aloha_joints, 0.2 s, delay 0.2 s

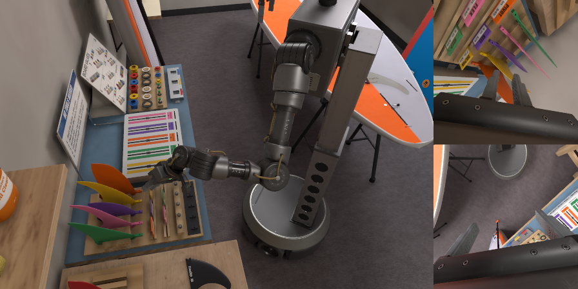R joints 139 18 -89 135 -63 43 -142, 302 -96 507, 0 0 -100, 0 100 0, 110. L joints -14 37 44 102 -54 -50 11, 410 690 170, 59 40 -70, 18 78 60, 26. Torso joints 926. Base. Camera -126 1166 1105, 32 -60 -73, -89 -46 -1
[-0.238, 0.651, 0.768, 1.786, -0.950, -0.880, 0.195, 0.23, 2.429, 0.321, -1.560, 2.353, -1.098, 0.751, -2.485, 1.00, 0.926, 0.000, 0.000, 0.000]

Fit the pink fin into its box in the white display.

[-0.129, 0.462, 0.876, 1.766, -0.883, -0.966, 0.624, 0.23, 2.429, 0.321, -1.560, 2.354, -1.097, 0.750, -2.484, 1.00, 0.926, 0.000, 0.000, 0.000]
